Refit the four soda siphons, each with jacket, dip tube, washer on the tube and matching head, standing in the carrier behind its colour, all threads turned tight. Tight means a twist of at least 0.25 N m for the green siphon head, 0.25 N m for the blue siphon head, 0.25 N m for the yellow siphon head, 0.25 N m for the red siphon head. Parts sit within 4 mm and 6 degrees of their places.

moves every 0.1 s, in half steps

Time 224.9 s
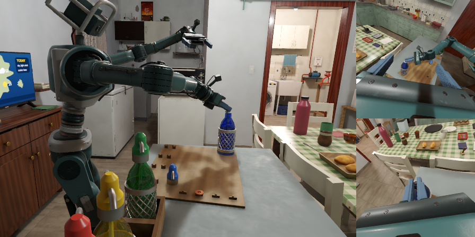C513 R559551516579550535540500408008e485513430 L527482569530537412405500468110e442491616

hold
hold
R497502501500500500513
hold
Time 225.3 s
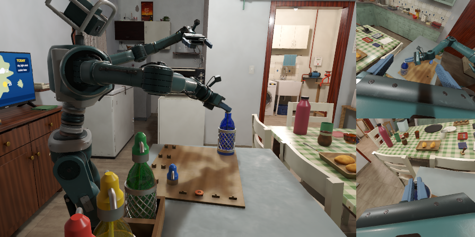C513 R559552516579550535540500408014e485514430 L527482569530537412405500468110e442491616

hold
hold
R501498498
R494486495499500502500
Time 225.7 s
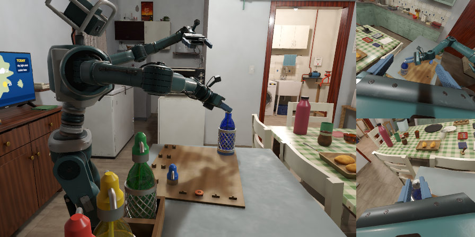C513 R559551516579550534540500408021e485514429 L527482569530537412405500468110e442491616

R485474485498500504516
R473488457496506512500
R464514427492512520500e469482459 Le499500502
R461536405491516527500e459486454
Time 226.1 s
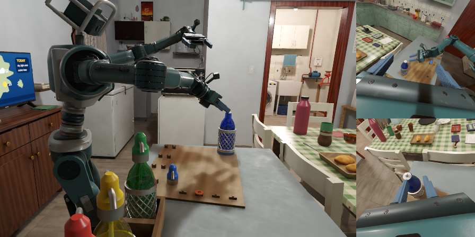C513 R552551504575560528534500406037e480511423 L527482569530537412405500468110e442491616

R460548396490518531500
R458554390491520534500
R459552393491520534500
R457552392493518535500
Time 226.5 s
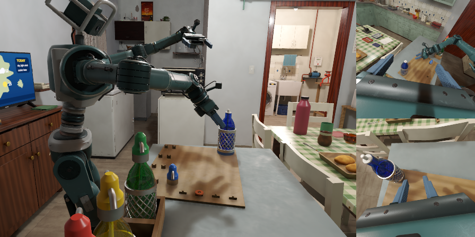C513 R544563480561578513520501402037e471510412 L527482569530537412405500468110e442491616

R457554392493518535500
R456552394495518536500
R456550394495520536500
R456550394498520535500
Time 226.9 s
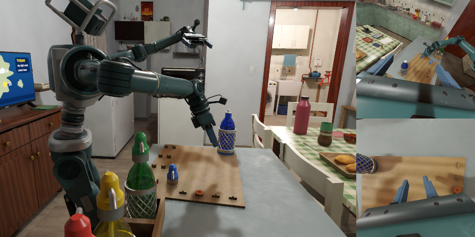C513 R536573459542591504507500400037e460511405 L527482569530537412405500468110e442491616

R456550394499520536500
R455548395500518534500
R456548398500518534500
R460544404501518532500
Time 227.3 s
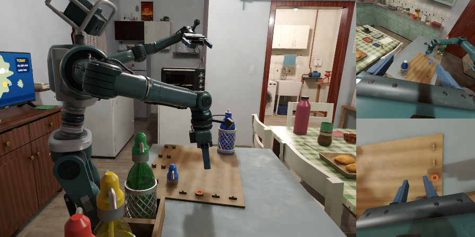C513 R525585433513599499491500400037e453512401 L527482569530537412405500468110e442491616

R463538415503516529500
R473526439503512520500
R484516462501506512500
R493508483499502506500
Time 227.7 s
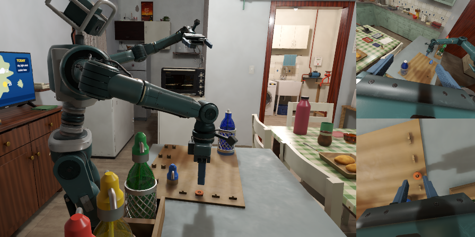C513 R520590421500600500484500401037e452512400 L527482569530537412405500468110e442491616

R497502496
hold
hold
hold
R498516499
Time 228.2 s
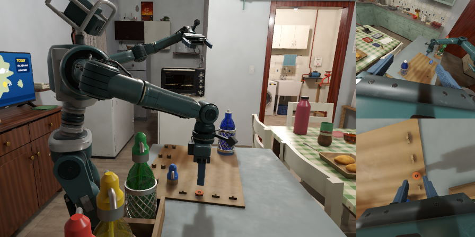C513 R520590421500600500484500401037e452512400 L527482569530537412405500468110e442491616

R494532499
R492540498
R495540497
R498532499
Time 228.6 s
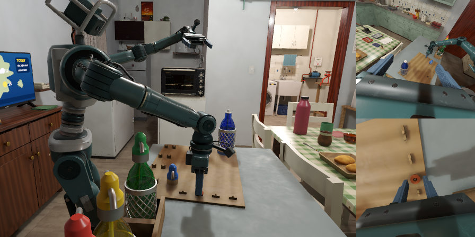C513 R518598420500600500484500401037e453513401 L527482569530538412405500468110e442491616

R500520500500500500482
R500508500
hold
hold
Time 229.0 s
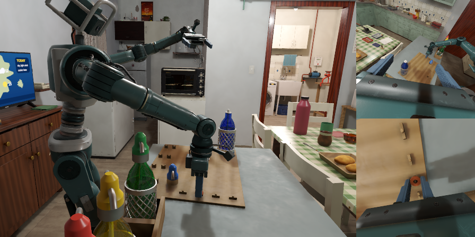C513 R518601421500600500484500401026e454514401 L527482569530537412405500468110e442491616

R501496503
R507476513
R516454531500498500490
R527444561500494500500
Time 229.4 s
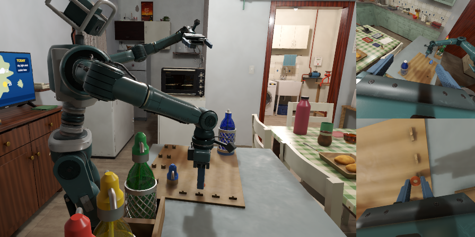C513 R521594425500600500485500401026e454513401 L527482569530538412405500468110e442491616

R539442590500492500500e546494524 Le500498500
R545442600500492500500e559490533
R547442601500492500500e563488540
R544444602500492500500
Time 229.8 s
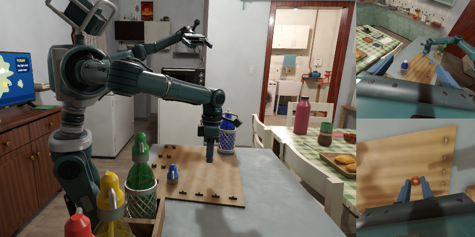C513 R530581448500600500491500400026e466511408 L527482569530537412405500468110e442491616

R545442600500492500500
R545442600500492500500
R545442600500492500500
R545442600500492500500
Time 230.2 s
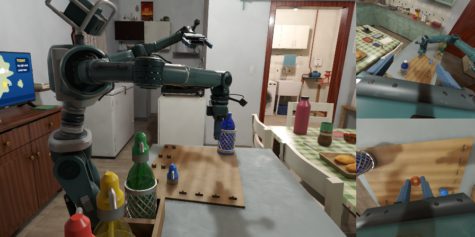C513 R539568470499600500497500400026e479508422 L527482569530538412405500468110e442491616

R547442601501492498500
R546442603500492500500
R545444600500492500500e547470599
R545444600501492498500
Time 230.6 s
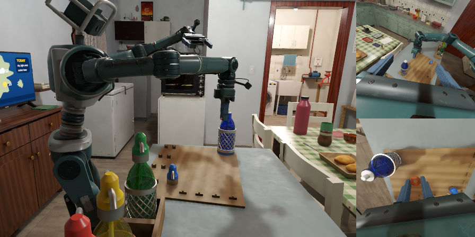C513 R549555493499600500503500400026e491503442 L528482569530538412405500468110e442491616

R545442600499492497500
R543444595498494499500
R539450586501494498500
R527464564501494498500
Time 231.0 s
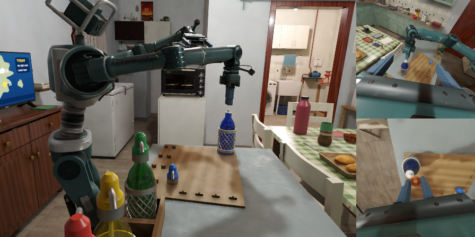C513 R556545511499600500508500400026e495498469 L528482569530537412405500468110e442491616

R517478536
R510490515
hold
R500502500
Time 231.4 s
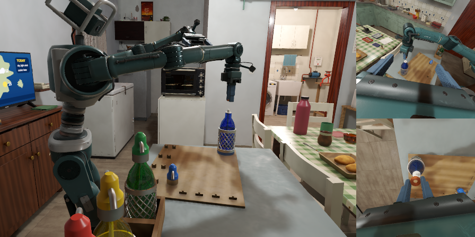C513 R559542516500600500509500400026e495497478 L527482569530538412405500468110e442491616

hold
hold
hold
R499508497
R499516497
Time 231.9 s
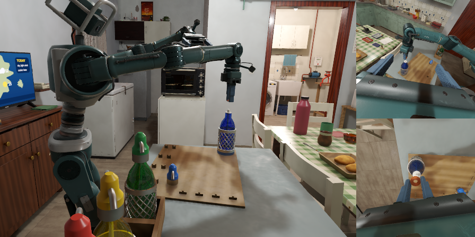C513 R559542516500600500509500400026e495497478 L527482569530537412405500468110e442491616

R496528498
R495536497
R495534497
R496528498
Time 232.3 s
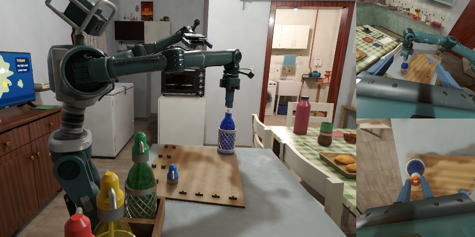C513 R558550515500600500509500400026e496500474 L527482569530537412405500468110e442491616

R498522499
R500518500
R501514498
R500512500
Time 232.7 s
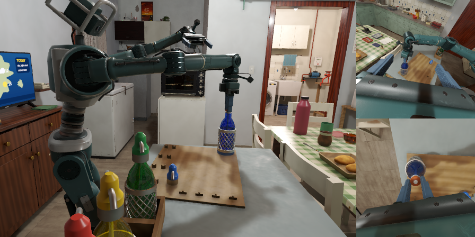C513 R557553515500600500509500400026e496502473 L527482569530537412405500468110e442491616

hold
R500502500
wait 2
R500502500500500500510
hold
